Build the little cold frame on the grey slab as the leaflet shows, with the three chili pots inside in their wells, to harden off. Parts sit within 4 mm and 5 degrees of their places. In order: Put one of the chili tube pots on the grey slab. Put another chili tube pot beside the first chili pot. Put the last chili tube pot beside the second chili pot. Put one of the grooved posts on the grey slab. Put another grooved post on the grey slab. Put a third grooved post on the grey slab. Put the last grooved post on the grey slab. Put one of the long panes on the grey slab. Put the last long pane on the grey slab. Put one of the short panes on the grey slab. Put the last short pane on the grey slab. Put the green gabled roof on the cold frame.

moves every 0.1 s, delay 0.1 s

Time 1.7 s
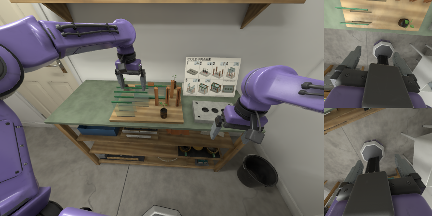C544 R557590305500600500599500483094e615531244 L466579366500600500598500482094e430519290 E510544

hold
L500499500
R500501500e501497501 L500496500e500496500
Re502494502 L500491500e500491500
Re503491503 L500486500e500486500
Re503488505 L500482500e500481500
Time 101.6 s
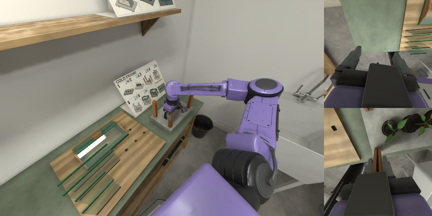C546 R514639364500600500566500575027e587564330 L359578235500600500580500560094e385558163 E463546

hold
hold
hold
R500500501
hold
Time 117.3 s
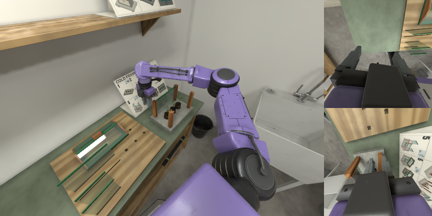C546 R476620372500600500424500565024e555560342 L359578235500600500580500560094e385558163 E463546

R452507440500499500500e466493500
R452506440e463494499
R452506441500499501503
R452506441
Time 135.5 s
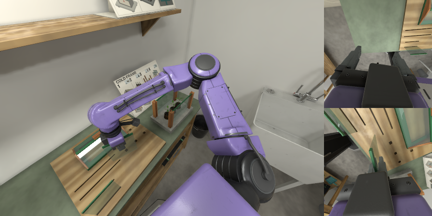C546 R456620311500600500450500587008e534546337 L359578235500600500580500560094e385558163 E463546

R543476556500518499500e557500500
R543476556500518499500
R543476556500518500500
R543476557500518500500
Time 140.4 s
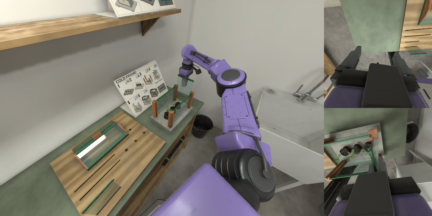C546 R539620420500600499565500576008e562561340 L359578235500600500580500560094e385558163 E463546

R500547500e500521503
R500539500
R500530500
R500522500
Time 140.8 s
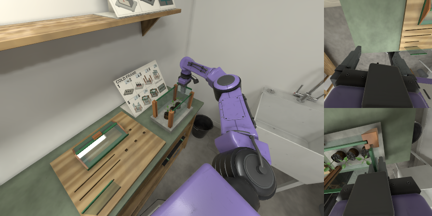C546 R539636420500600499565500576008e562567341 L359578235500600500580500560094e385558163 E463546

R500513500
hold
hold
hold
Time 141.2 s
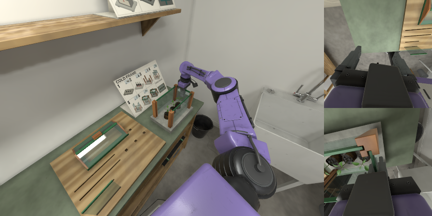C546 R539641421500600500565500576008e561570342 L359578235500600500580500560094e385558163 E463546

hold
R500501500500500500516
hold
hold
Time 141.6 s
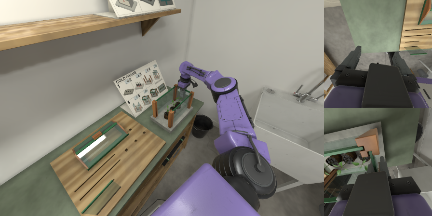C546 R539642421500600500565500576024e561570342 L359578235500600500580500560094e385558163 E463546

hold
hold
hold
R500487500
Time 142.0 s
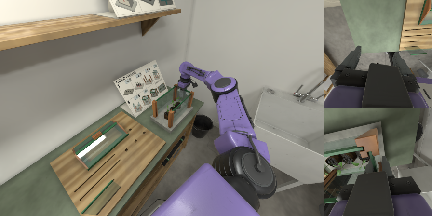C546 R539642421500600500565500576024e561570342 L359578235500600500580500560094e385558163 E463546

R500474500
R499456499
R497446495500499500500
R489449480500495500500
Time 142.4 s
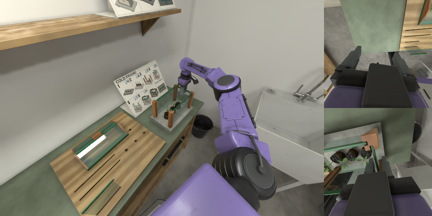C546 R539633420500600500565500576024e562567341 L359578235500600500580500560094e385558163 E463546

R478460464500490500500
R469475449500485500500e540486483
R462486440499482500500e537495484
R459492435499480500500
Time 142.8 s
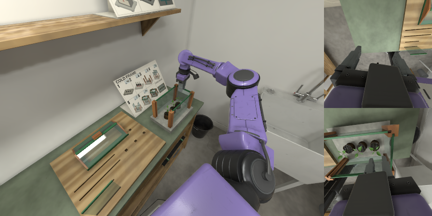C546 R532621410500600500557499582024e571559337 L359578235500600500580500560094e385558163 E463546

R458495434499480500500
R458497434499480500500
R459498434499480500500
R459499434499480501500
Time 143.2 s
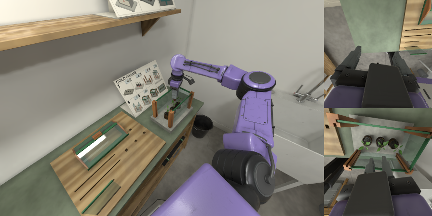C546 R519620390501600501538499592024e580559333 L359578235500600500580500560094e385558163 E463546

R459500434499480501500
R458502434499480500500e497497501
R458503434499480500500
R458505434499480500500
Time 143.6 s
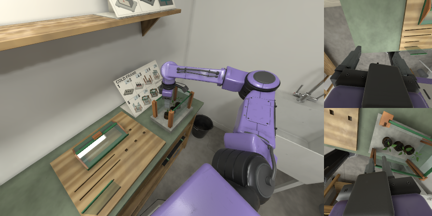C546 R506619370500600501518499598024e581558332 L359578235500600500580500560094e385558163 E463546

R459505434499481500503
R459506433499481500500
R459506433499480500500e470486509
R459507433499480501500e465486509
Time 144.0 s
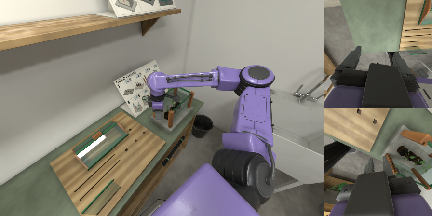C546 R493621350501600501497499600027e576554334 L359578235500600500580500560094e385558163 E463546

R459507433499480501500e459486509
R459507434499480501500e453486508
R459507434499480500500e447487507
R458506433499480500500e443489505
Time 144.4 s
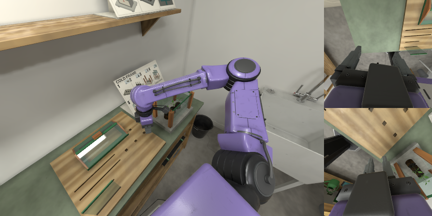C546 R480623330500600501476499597027e564550337 L359578235500600500580500560094e385558163 E463546

R458506433499480500500
R458506433499480501500
R458507433499480501500e434494494
R458507433498480501500e433497490
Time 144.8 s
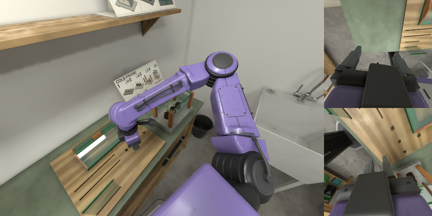C546 R468624310501600501456499590027e545545337 L359578235500600500580500560094e385557163 E463546

R458507433498480501500e432501485
R458506433499480501500e432503480
R459506433499480501500e433506475
R460506434499481501500e436508471
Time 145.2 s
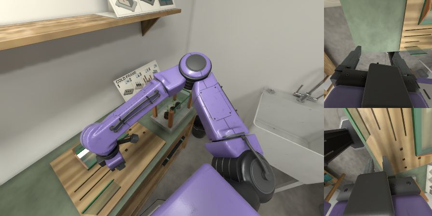C546 R454626290500600501438499578027e524544333 L359578235500600500580500560094e385558163 E463546

R462506437499482501500e441510469
R468505446499485501500
R475503458499488501500
R484502473
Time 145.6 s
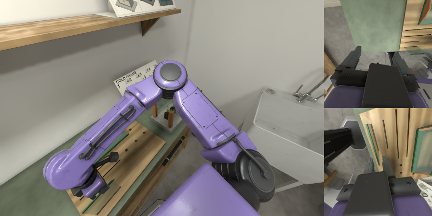C546 R443628272500600501424499565027e505547325 L359578235500600500580500560094e385558163 E463546

hold
R497501494499498500500
hold
hold
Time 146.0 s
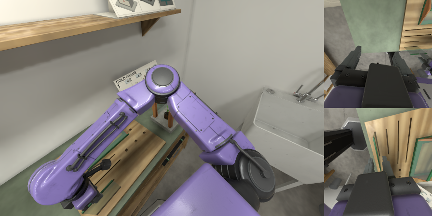C546 R440628267500600500421500562027e500548320 L359578235500600500580500560094e385558163 E463546

hold
R500512500
R501525500e494516502
R501540500
R501547500
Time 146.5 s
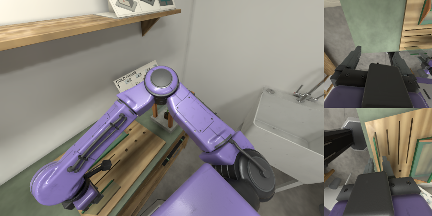C546 R440631267500600500421500561027e499549321 L359578235500600500580500560094e385558163 E463546

R500545500
R500537500
R500525500e495516501
R501515500
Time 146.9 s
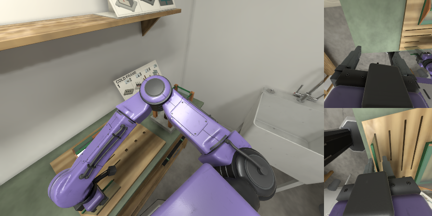C546 R440645267500600500421500561027e495556320 L359578235500600500580500560094e385558163 E463546

R501508500
hold
hold
R500500500500500500473
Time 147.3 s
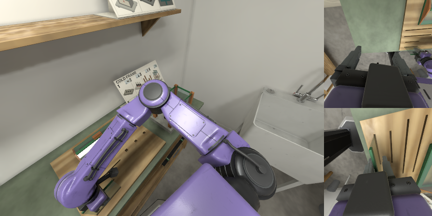C546 R440649267500600500421500561027e495559321 L359578235500600500580500560094e385558163 E463546

hold
hold
hold
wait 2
R500490500
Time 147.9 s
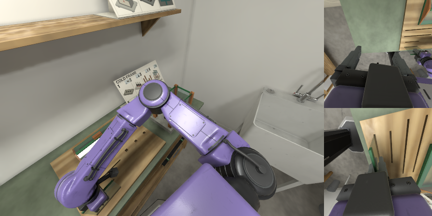C546 R440649267500600500421500561008e495560321 L359579235500600500580500560094e385558163 E463546

R501480500
R503467504500502500500
R506459511500505500500e518477508
R514459525499511500500
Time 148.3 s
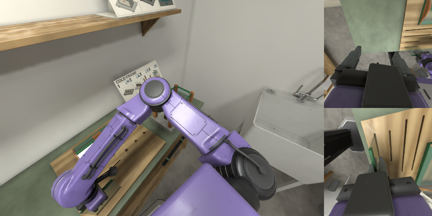C546 R440645267500600500421500562008e496556321 L359579235500600500580500560094e385558163 E463546

R522465539500516500500
R528472549500521500500
R531477555500523500500e554481525
R532479556500524499500e556485523
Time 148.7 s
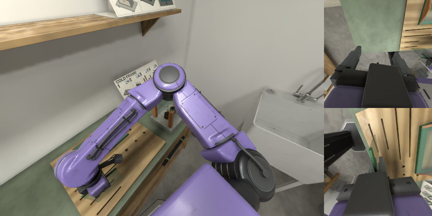C546 R446633277499600500431500572008e507548327 L359578235500600500580500560094e385558163 E463546

R532480556500524499500e557488520
R532480557500524499500e558489516
R532480557500525499500e558490512
R532480557500525500500e558493509
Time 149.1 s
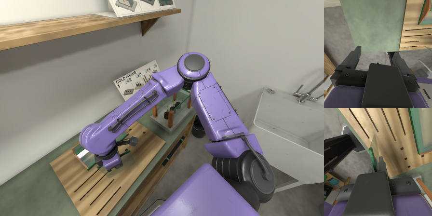C546 R455626294499600500452500588008e525544333 L359578235500600500580500560094e385558163 E463546

R533481557500525500500e555495505
R533481557500524500500e555498503
R533481557500525499500e551499500
R532481557500524499500e548501498
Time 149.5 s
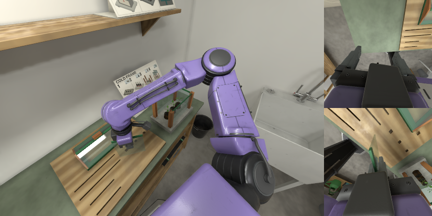C546 R465620312499600500477500597008e543542336 L359578235500600500580500560094e385558163 E463546

R532480557500525499500e544502496
R532480557500525499500e541503495
R532480557500525499500
R532481557500524499500
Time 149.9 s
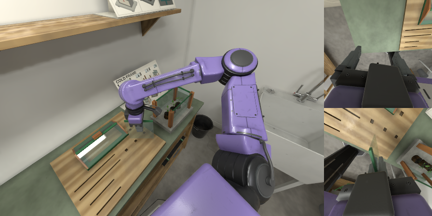C546 R475614330499600500503500600008e558542335 L359578235500600500580500560094e385558163 E463546

R532481558501524500500
R532481558501525500500e525505494
R533480558501525500500e521505495
R533480558500525499500e516504496
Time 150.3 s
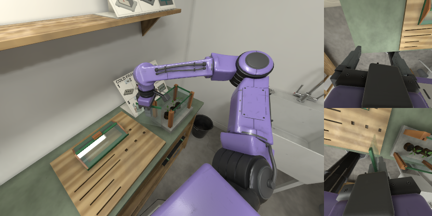C546 R485608347499600500528500596008e568543333 L359578235500600500580500560094e385558163 E463546

R533480557500524499500e512502496
R532482556500524499500e507500497
R529484552501522499500e504500498
R523495540501517499500
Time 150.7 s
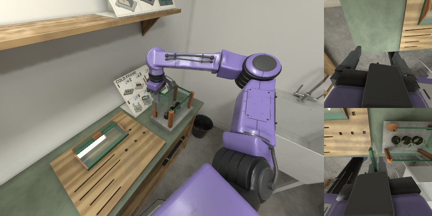C546 R495602365499600500552501585008e572544331 L359578235500600500580500560094e385558163 E463546

R515505526501511500500
R508509514500506500500
R503507506500503500500
hold
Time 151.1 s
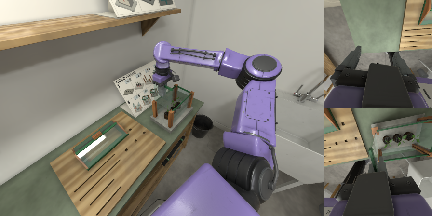C546 R500601375499600500565500576008e573545332 L359578235500600500580500560094e385558163 E463546

hold
hold
hold
R501501500
R500503500
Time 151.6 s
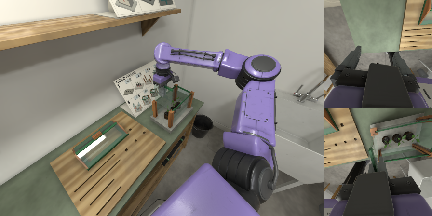C546 R501602376500600500565500576008e573546332 L359578235500600500580500560094e385558163 E463546

R500505500
R500507500
R500507500
R500507499
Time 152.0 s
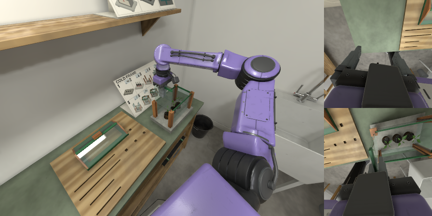C546 R501604376500600500565500576008e573546332 L359578235500600500580500560094e385558163 E463546

R501506499
hold
hold
hold
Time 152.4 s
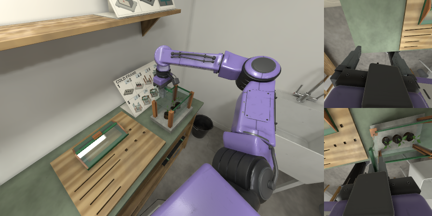C546 R501604376499600502565500576008e573547332 L359578235500600500580500560094e385558163 E463546

R500502500
R500500500
R500499500
hold
hold
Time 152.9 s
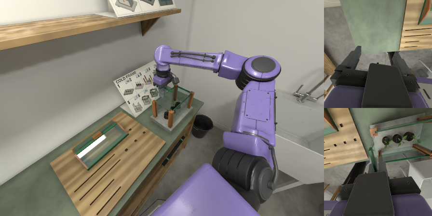C546 R501604376499600501565500576008e573546332 L359578235500600500580500560094e385558163 E463546

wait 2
R500499500
hold
R500501500
R500504500
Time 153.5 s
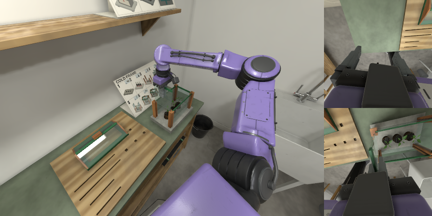C546 R501604375500600500565500576008e573546332 L359578235500600500580500560094e385558163 E463546

R500506500
R500505500
hold
hold
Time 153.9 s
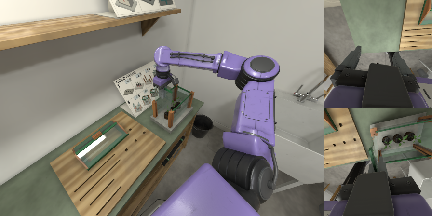C546 R501606376500600500565500576008e573546332 L359578235500600500580500560094e385558163 E463546

hold
R500502499
R500509499
R500518499
R500528500
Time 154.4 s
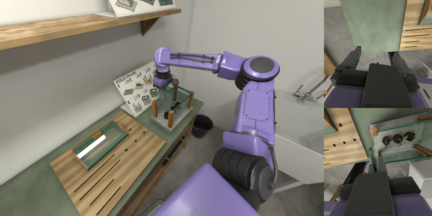C546 R501606376500600500565500576008e573547332 L359578235500600500580500560094e385558163 E463546

R500536500e500514506
R500543500e500517507
R501549500
R501553500
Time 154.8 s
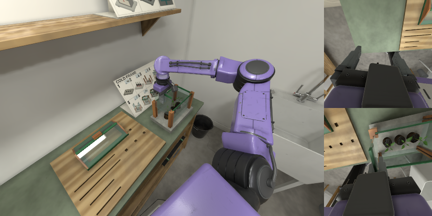C546 R500617375500600500565500576008e573550334 L359578235500600500580500560094e385558163 E463546

R500553500
R500548500
R500540500
R500531500
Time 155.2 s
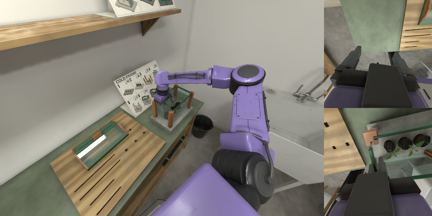C546 R500633376500600500565500576008e571555336 L359578235500600500580500560094e385558163 E463546

R500522499
R500513500e499507502
R500506500
hold
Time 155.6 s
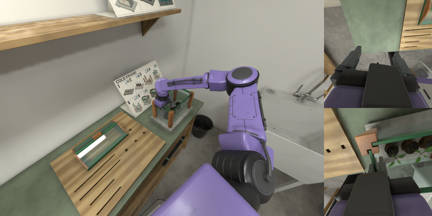C546 R500642375500600500565500576008e569557337 L359578235500600500580500560094e385558163 E463546

hold
hold
hold
R500500500500500500500
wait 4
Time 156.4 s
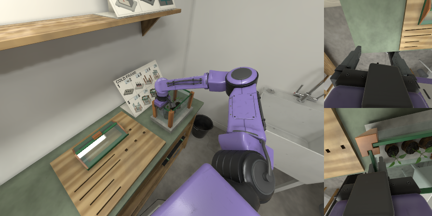C546 R500641376500600500565500576008e569558338 L359578235500600500580500560094e385558163 E463546

hold
hold
hold
R500500500500500500516
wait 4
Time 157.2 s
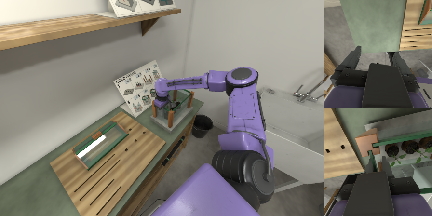C546 R500642376500600500565500576024e569558337 L359578235500600500580500560094e385558163 E463546

hold
R500490500
R501478500
R500461500500500501500
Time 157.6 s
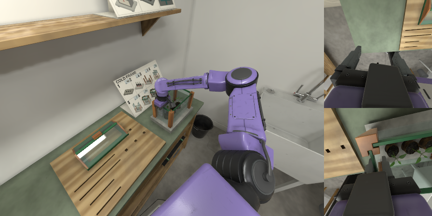C546 R500641376500600500565500576024e569557337 L359578235500600500580500560094e385558163 E463546

R498450498500499501500
R487449494500494500500e499484495
R475456489500487500503
R463471484500481500500
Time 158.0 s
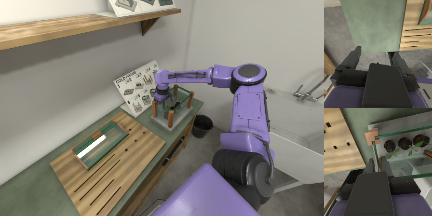C546 R499628375499600500564500577024e571553335 L359578235500600500580500560094e385558163 E463546

R456485482500478500500
R452497480500477500500
R451503480500476500503
R451506480500476500500e460501508
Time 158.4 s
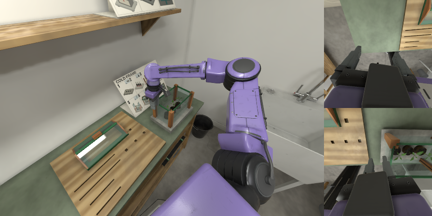C546 R487621370500600500546500589027e563549337 L359578235500600500580500560094e385557163 E463546

R452508479500476500500
R452509479500476500500
R451510479500475501503
R451509479500475501500
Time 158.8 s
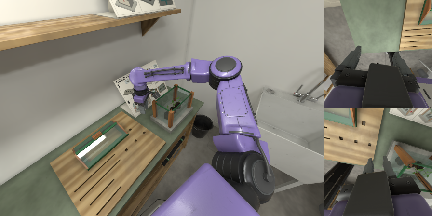C546 R472623364500600500522500598030e550549339 L359578235500600500580500560094e385558163 E463546

R451509479500475501500e458511501
R451509479500476501500
R451509479500476501500
R452509480500476501500
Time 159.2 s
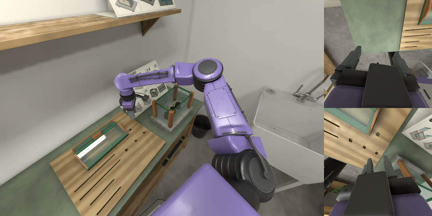C546 R457626358500600500495500600033e536552339 L359578235500600500580500560094e385558163 E463546

R452509480500476500504
R452509480500476500500e455517490
R451509479500476501500
R451509480501476501500
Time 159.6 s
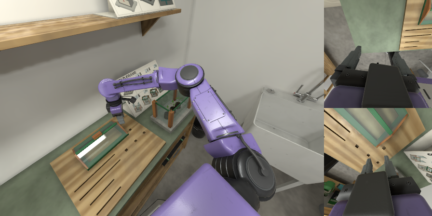C546 R441629351500600499469501595037e522555337 L359578235500600500580500560094e385558163 E463546

R451509480501475501503
R451509480501476501500
R452509480500476501500
R453508481500477501500
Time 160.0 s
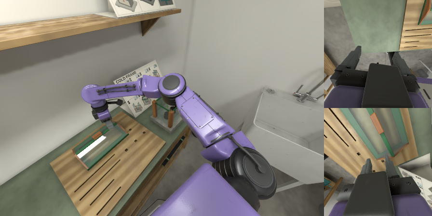C546 R426632345500600499445501584040e507561331 L359578235500600500580500560094e385558163 E463546

R456508482501478501500
R463507485501481501500
R472505488501486501503
R483503493501491500500
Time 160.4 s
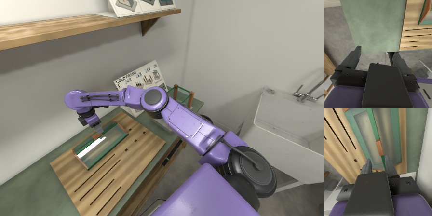C546 R412634339500600499427501568040e493568321 L359578235500600500580500560094e385558163 E463546

hold
hold
hold
hold
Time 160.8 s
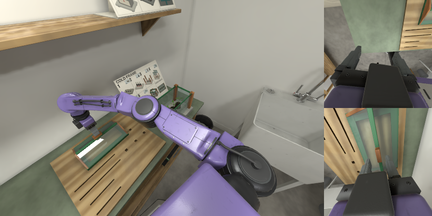C546 R408635337500600499422501562043e488571315 L359578235500600500580500560094e385558163 E463546

hold
R499511501
R499522501
R499530500
